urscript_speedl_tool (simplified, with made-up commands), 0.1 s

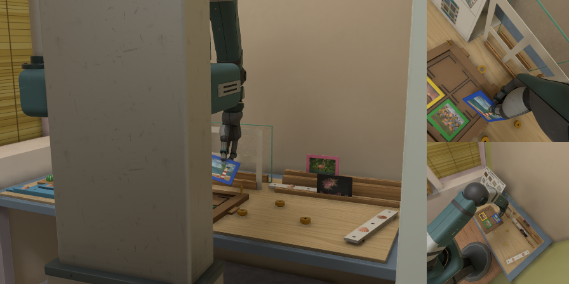R 27 323 1406, -22 80 -56, 29 60 75, 0, tips 15 42 124, 21 54 125, 4 56 125. Base. Camera 1259, 0 19 98, 100 1 0

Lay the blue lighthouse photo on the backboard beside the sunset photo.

speedl(in_tool([0.293, 0.045, 0.046, 0.48, -0.22, -0.06]), a=5)
rq_move(255)
set_thumb([0.000, 0.000, 0.000])
set_index([0.000, 0.000, 0.000])
set_middle([0.000, 0.000, 0.000])
set_base([0.000, 0.000, 0.00])
